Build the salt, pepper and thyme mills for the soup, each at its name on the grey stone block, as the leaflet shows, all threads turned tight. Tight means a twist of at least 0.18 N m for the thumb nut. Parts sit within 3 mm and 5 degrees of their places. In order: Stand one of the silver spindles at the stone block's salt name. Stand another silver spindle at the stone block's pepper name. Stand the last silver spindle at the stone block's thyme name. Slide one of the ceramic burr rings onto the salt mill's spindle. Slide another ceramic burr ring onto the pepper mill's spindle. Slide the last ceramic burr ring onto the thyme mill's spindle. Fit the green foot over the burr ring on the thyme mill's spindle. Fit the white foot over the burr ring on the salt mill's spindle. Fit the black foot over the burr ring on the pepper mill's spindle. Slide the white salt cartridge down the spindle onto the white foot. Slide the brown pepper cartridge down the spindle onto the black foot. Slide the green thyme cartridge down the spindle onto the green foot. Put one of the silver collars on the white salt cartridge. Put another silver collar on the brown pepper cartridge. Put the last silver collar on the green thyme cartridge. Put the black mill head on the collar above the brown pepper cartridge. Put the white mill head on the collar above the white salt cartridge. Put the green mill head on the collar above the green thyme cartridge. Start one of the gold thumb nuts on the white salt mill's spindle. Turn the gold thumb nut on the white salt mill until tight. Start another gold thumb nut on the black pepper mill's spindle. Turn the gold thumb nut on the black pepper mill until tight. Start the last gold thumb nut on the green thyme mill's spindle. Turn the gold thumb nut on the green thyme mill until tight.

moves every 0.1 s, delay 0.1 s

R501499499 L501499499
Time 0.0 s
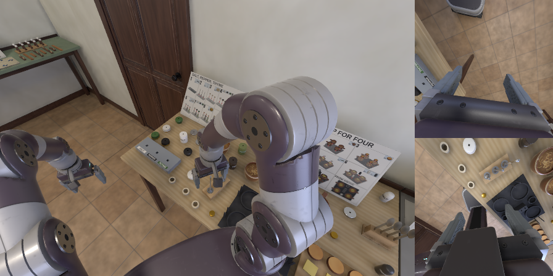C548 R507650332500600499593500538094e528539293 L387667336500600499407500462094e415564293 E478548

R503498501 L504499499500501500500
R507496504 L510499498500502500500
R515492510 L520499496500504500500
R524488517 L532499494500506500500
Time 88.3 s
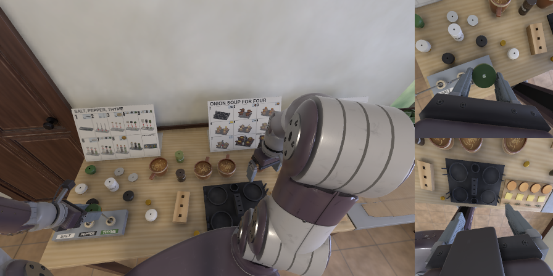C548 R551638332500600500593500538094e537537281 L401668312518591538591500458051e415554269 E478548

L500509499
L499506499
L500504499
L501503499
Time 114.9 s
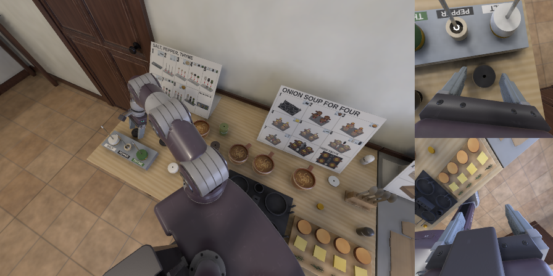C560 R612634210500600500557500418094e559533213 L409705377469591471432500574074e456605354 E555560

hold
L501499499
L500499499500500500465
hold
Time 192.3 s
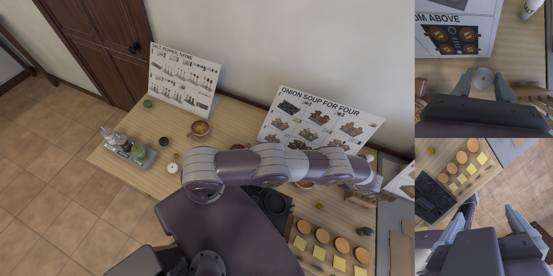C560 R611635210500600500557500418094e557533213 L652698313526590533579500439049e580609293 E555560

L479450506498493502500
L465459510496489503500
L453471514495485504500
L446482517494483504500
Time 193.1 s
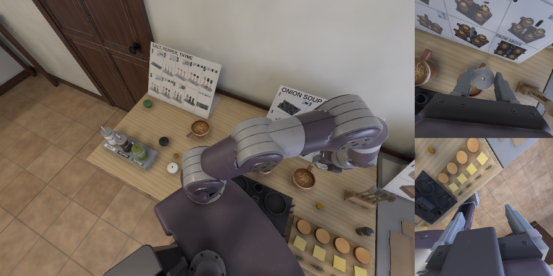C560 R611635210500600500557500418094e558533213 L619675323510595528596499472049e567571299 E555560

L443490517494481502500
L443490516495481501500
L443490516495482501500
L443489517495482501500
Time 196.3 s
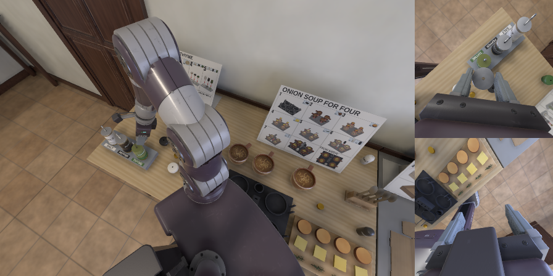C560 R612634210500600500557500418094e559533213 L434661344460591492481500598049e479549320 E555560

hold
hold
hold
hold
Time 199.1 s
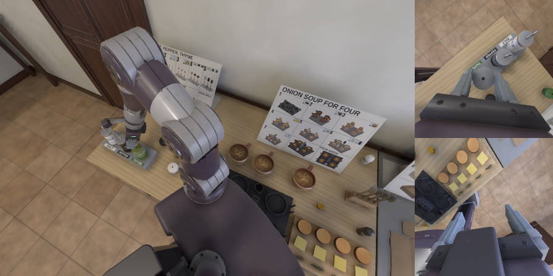C560 R612634210500600500557500418094e558533213 L423666342459591491479500598049e472554322 E555560

hold
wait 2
L501506499
L501514499
L501523500
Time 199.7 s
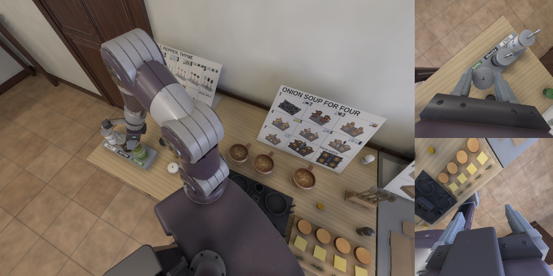C560 R612634210500600500557500418094e558533213 L423668341459591491479500598049e471554322 E555560

L502530499
L501523500
L501514500
hold
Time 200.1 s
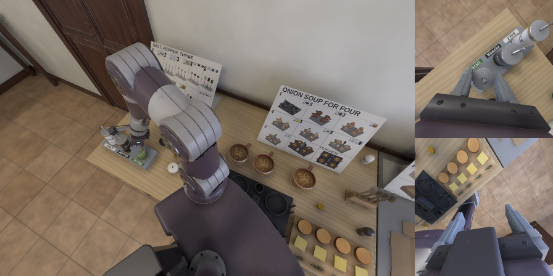C560 R612634210500600500557500418094e559533213 L424678341459591491479500598049e469562325 E555560

L502501499
hold
hold
L500499500500500500500
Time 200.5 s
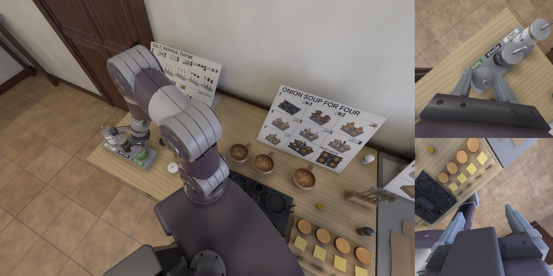C560 R612634210500600500557500418094e558533213 L423678342458591491479500598049e468564325 E555560

hold
hold
hold
L501500500500500500513
hold
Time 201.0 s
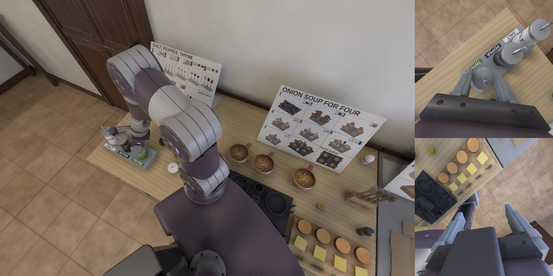C560 R612634210500600500557500418094e558533213 L423678342458591491479500598049e468564325 E555560

hold
hold
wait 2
L501493499
L502488500
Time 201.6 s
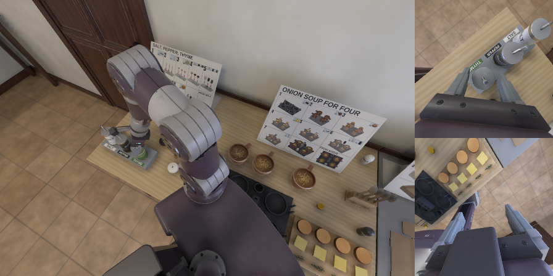C560 R612634210500600500557500418094e558533213 L423678342459591491479500598062e468564325 E555560

L509485507
L517488515500500500509
L528499524
L536511531
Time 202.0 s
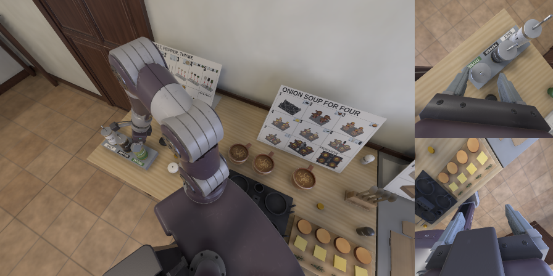C560 R612634210500600500557500418094e558533213 L427673345458590492479499598071e472560326 E555560

L539519534
L537524533500500499500
L530530526
L521534517
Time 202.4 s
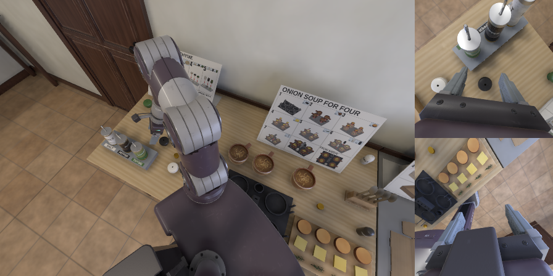C560 R612634210500600500557500418094e558533213 L442680358458590491479500598071e479565337 E555560

L511529508
L504519503
L501509500
hold
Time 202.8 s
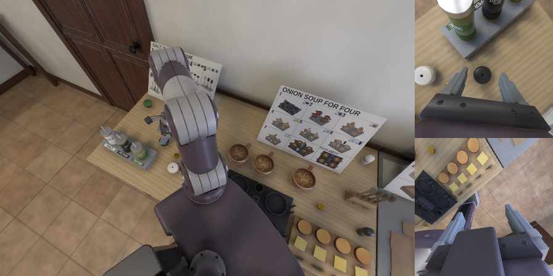C560 R612634210500600500557500418094e558533213 L447692363459591491479500598071e481575344 E555560

hold
hold
L501506499
L501513499
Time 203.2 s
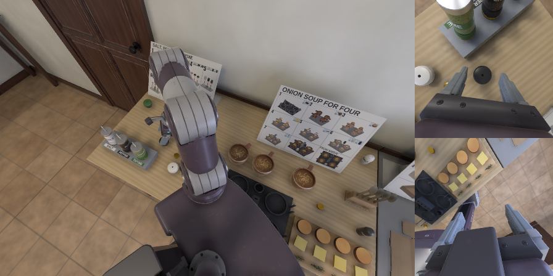C560 R612634210500600500557500418094e558533213 L447692363459591491479500598071e480576344 E555560

L501522500
L501527500
L501524499
L501516499
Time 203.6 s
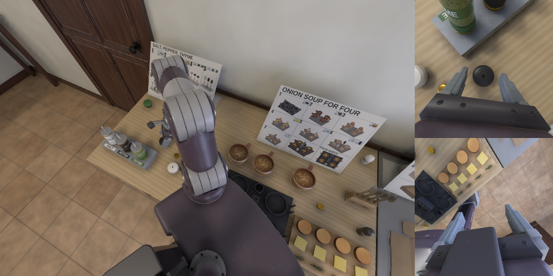C560 R612634210500600500557500418094e558533213 L448701363459591491479500598071e480584346 E555560

L501508500
L501502499
hold
L500499499500500500466
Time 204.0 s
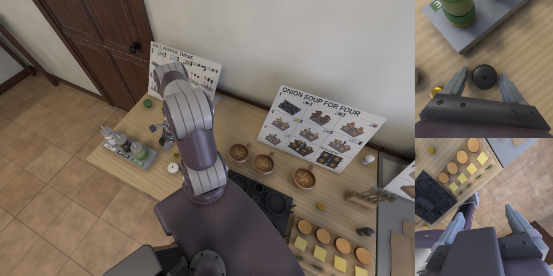C560 R612634210500600500557500418094e558533213 L448706363459591491479500598071e479588347 E555560

L500499500
hold
hold
hold
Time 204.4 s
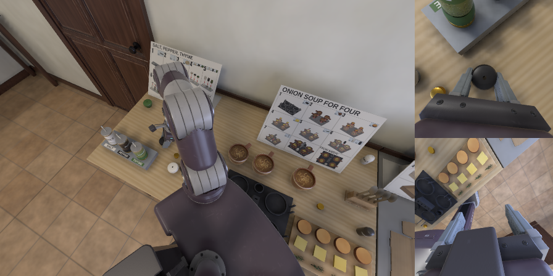C560 R612634210500600500557500418094e558533213 L448706363459591491479500598050e479588347 E555560

hold
L500492499
L500484499
L500470499
L499457499
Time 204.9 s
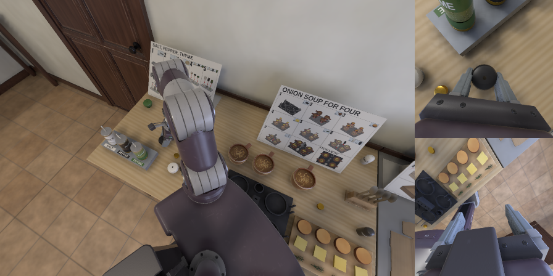C560 R612634210500600500557500418094e558533213 L448701363459591491479500598050e480585346 E555560

L494449497
L486448495
L474452492
L464458490
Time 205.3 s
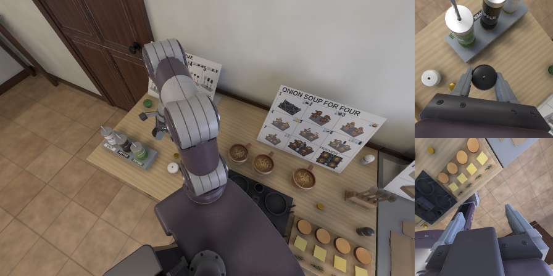C560 R611634210500600500557500418094e558533213 L443681362459591492479499598050e480568340 E555560

L457464488
L454469487
L455473487
L459476488
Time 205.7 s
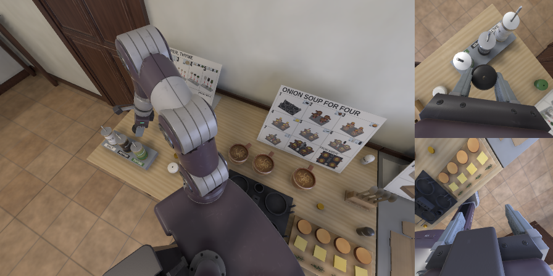C560 R612634210500600500557500418094e558533213 L426667357460591491479500598050e473558332 E555560

L470481491
L482488494
L492493497
L498497499500500501500
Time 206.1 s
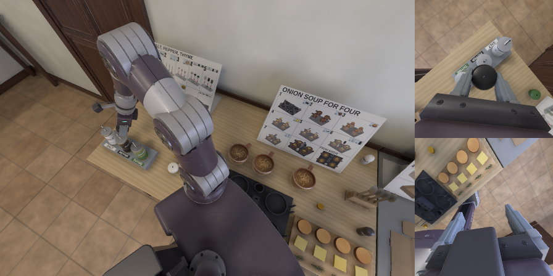C560 R612634210500600500557500418094e559533213 L415660354460591491479500598050e468555327 E555560

hold
hold
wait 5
L496500499
L489501497
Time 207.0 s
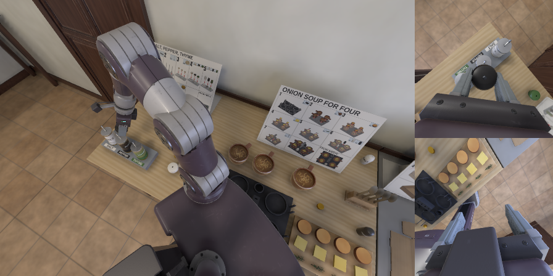C560 R612634210500600500557500418094e558533213 L414660354459591491479500598050e468555327 E555560

L482502495
L479503495
L484503496
L493503498
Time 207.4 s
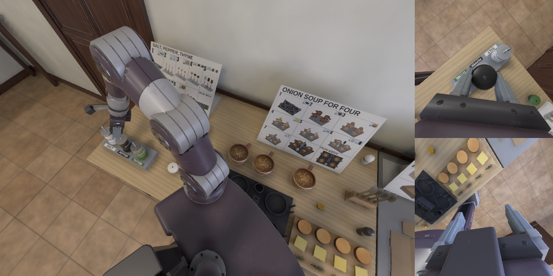C560 R612634210500600500557500418094e558533213 L407661352459591491479500598050e463557327 E555560

L499504499
L501504500
L502503500
L501502500
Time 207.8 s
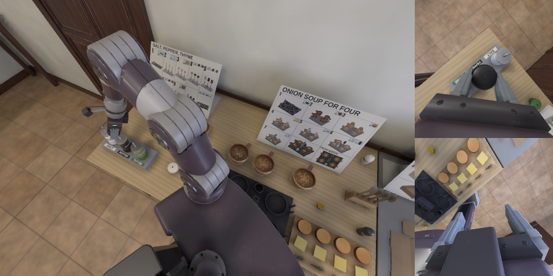C560 R612634210500600500557500418094e558533213 L405664352459591491479500598050e462558327 E555560

L501501499
hold
hold
hold
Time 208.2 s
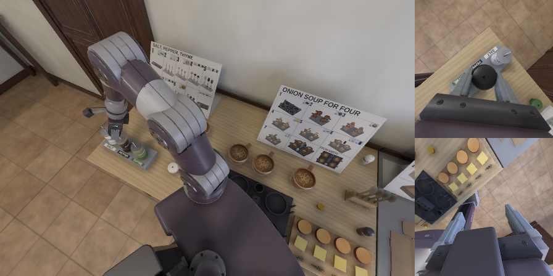C560 R612634210500600500557500418094e559533213 L405665352459591491479500598050e461559327 E555560

hold
hold
hold
L502498500
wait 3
L501505499
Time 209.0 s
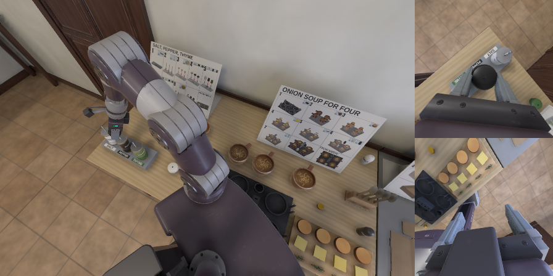C560 R612634210500600500557500418094e559533213 L406664352459591491479500598050e462559327 E555560

L501511499
L501518499
L501522500
L501519500
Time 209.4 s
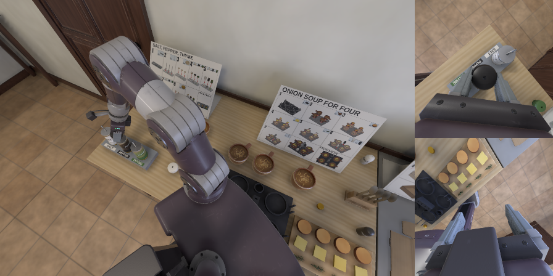C560 R612634210500600500557500418094e558533213 L406670352459591491479500598050e460562329 E555560

L501511500
L501504499
L501500499
hold
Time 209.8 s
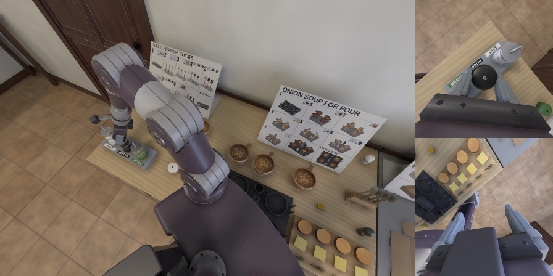C560 R612634210500600500557500418094e559533213 L406675352459591491479500598050e458566330 E555560

hold
L501499499500500500514
hold
hold
L501499500
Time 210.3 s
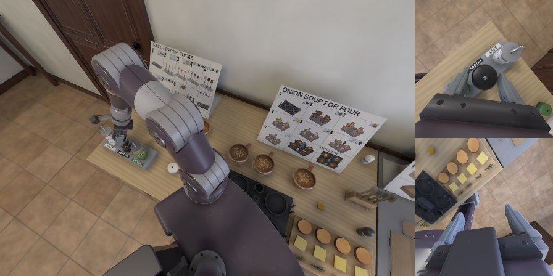C560 R612634210500600500557500418094e559533213 L406675352459591491479500598064e458566330 E555560

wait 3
L501494499
L501488499
L502480499
L505475498500499499500
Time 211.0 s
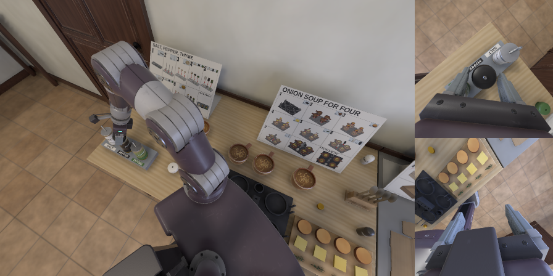C560 R612634210500600500557500418094e559533213 L406673352459591491479500598064e459564329 E555560

L512473495501496497500
L520476492502494494503
L529482489503491491500
L535490485503488489506
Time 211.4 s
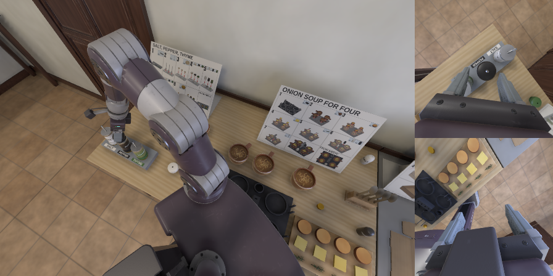C560 R612634210500600500557500418094e559533213 L410662350463592491474499597065e464556326 E555560

L539499484504487488500
L541507484504486489500
L541513484504485490500
L540516484504485492500
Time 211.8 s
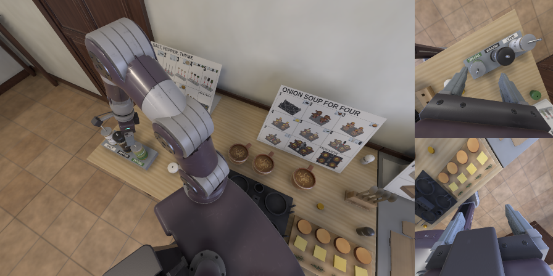C560 R612634210500600500557500418094e558533213 L425661344479597491457499590071e468550321 E555560

L539519484502486495500
L538520484501486498500
L537520484499486500500
L536519483498486502500
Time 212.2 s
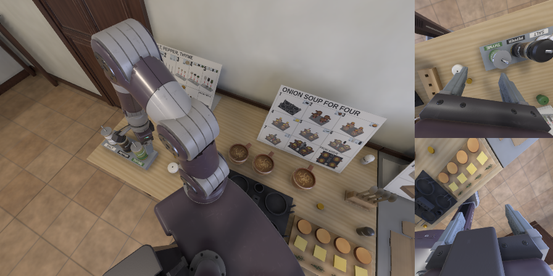C560 R612634210500600500557500418094e558533213 L441669337487599491439499579071e471550321 E555560

L534521484496486503500
L532523484494486505500
L527525486492486506500
L522525488491486506500
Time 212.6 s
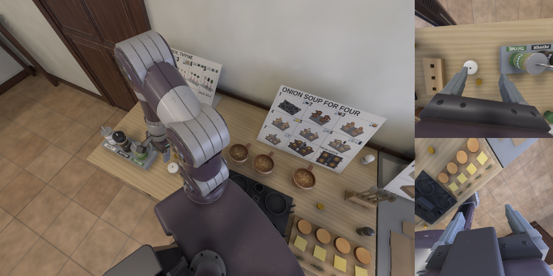C560 R612634210500600500557500418094e558533213 L455678330484597483424499565071e477557323 E555560

L516525490491488505500
L510524493492490505500
L505519496494492503500
L502512498496495502500
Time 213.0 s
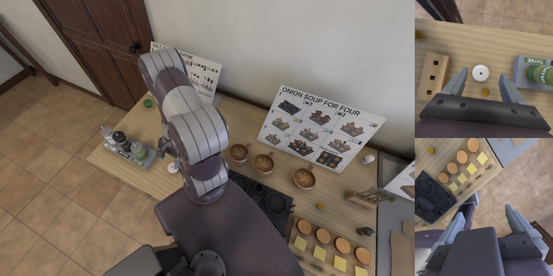C560 R612634210500600500557500418094e558533213 L462689326480592467414500551071e480569331 E555560

L501505498
L501501499
hold
L500499500500500500500
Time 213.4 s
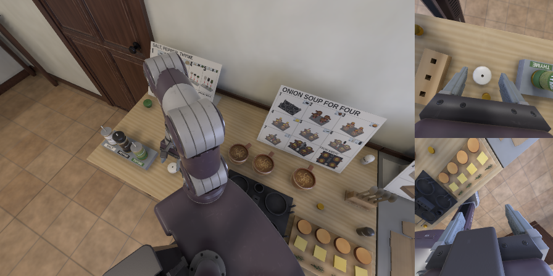C560 R612634210500600500557500418094e558533213 L462693325480591463412500547071e480573334 E555560

hold
L500501500
L501505500
L502511500
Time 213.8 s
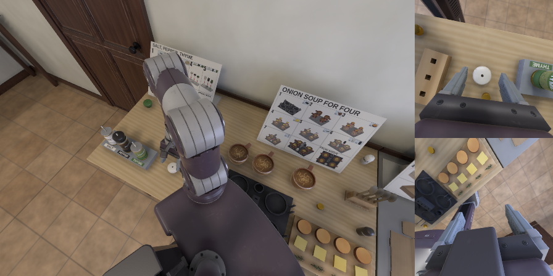C560 R612634210500600500557500418094e558533213 L462693326480591463412500547071e480573334 E555560

L502521501
L501527501
L501524500
L501516499
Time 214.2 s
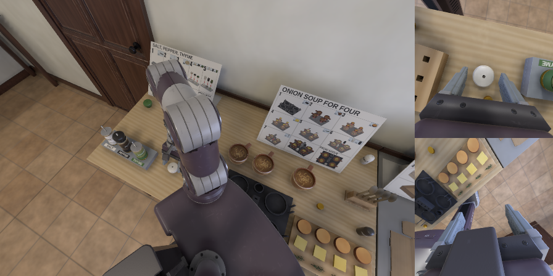C560 R612634210500600500557500418094e558533213 L463701326480590462412500547071e479581338 E555560

L501508500501500500500
hold
hold
L500499499500500500466
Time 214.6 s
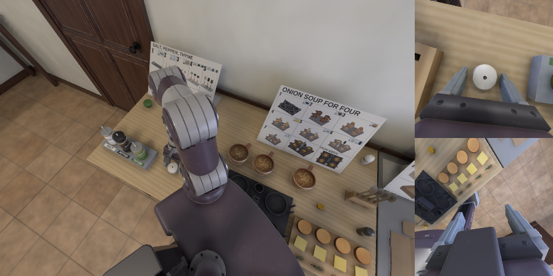C560 R612634210500600500557500418094e558533213 L463706326480591463411500547071e479585339 E555560

hold
hold
hold
hold
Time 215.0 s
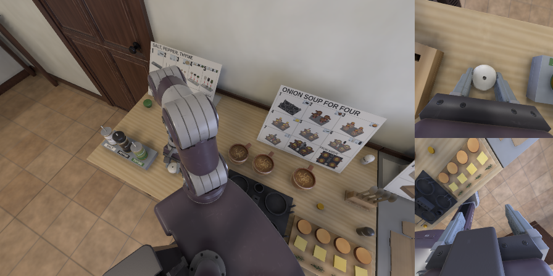C560 R612634210500600500557500418094e558533213 L463706326480591463411500547049e478585338 E555560

hold
hold
hold
L500499500
L499499500
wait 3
L501493500
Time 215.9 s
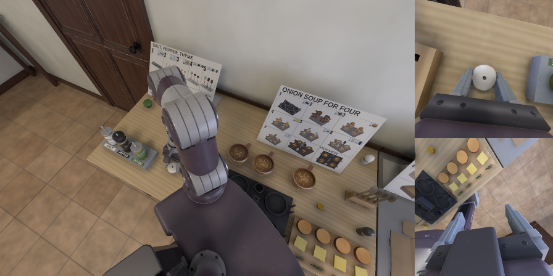C560 R612634210500600500557500418094e558533213 L462705326480591462411500547049e478585338 E555560

L501485500
L500471500
L499459500500500500500
L496451501500502500500
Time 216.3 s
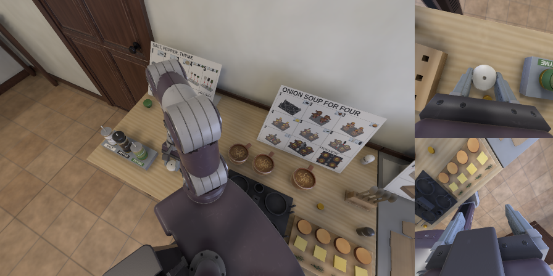C560 R612634210500600500557500418094e558533213 L463697326480591463412500547049e479579336 E555560

L491448504499504500500
L483449508499507500500
L475452512499510500500
L468457516499513500500
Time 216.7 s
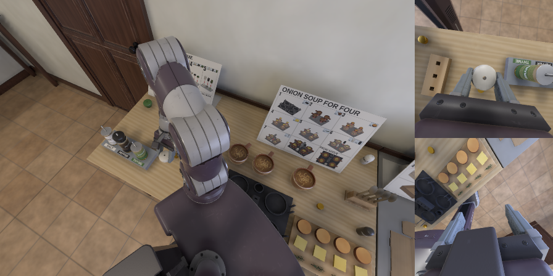C560 R611634210500600500557500418094e558533213 L457676329477591466416499554049e482561328 E555560

L463461520499515501500
L458468523499517501500
L455475525499517501500
L452484526500517501500
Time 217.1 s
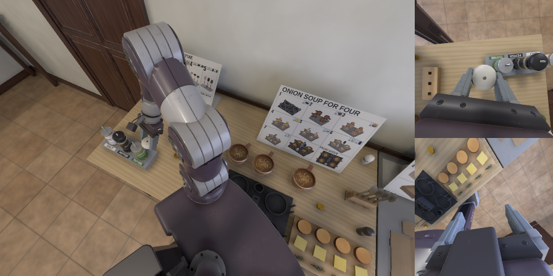C560 R612634210500600500557500418094e558533213 L441661338471591471430500571049e481552323 E555560

L450491527500517502500
L449495528500517502500
L449497528500517502500
L449498528501517501500
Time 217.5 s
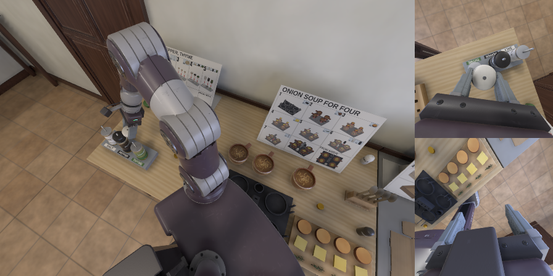C560 R612634210500600500557500418094e558533213 L421658349464591478449501586049e473554326 E555560

L450499527501517501500
L454500526501516502500
L459502523501514502500
L472504516501511501500
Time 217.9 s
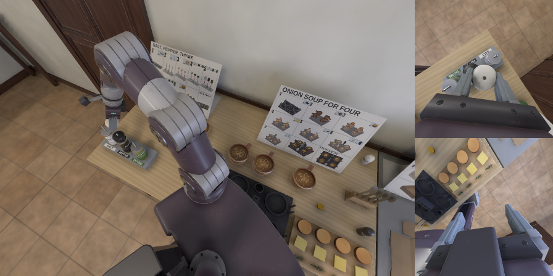C560 R612634210500600500557500418094e559533213 L401658361460591487470500595049e463560330 E555560

L484505508500508501500
L494503503
hold
hold
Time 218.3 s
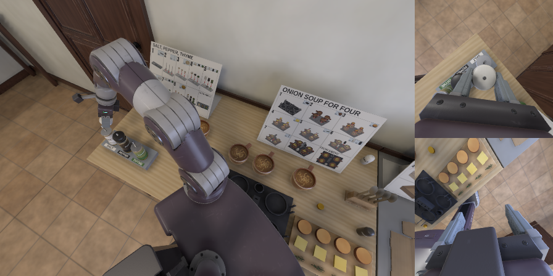C560 R612634210500600500557500418094e559533213 L395660364459591491479500598049e458565332 E555560

L501499500
hold
hold
hold
